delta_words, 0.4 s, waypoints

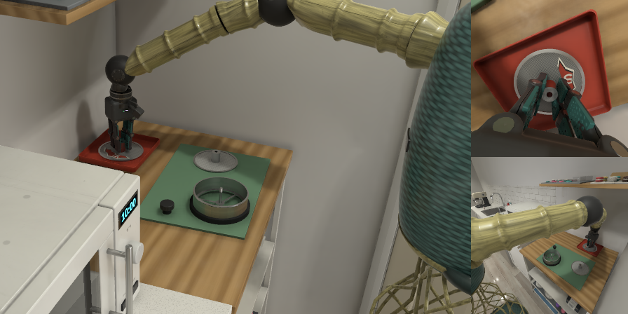R -277 826 1527, -1 100 -1, -80 -1 -60, 21. Base. Camera 860, 4 48 87, 100 -8 0

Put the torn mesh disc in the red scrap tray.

R up 1 tipaway 0 open 28 B500500500
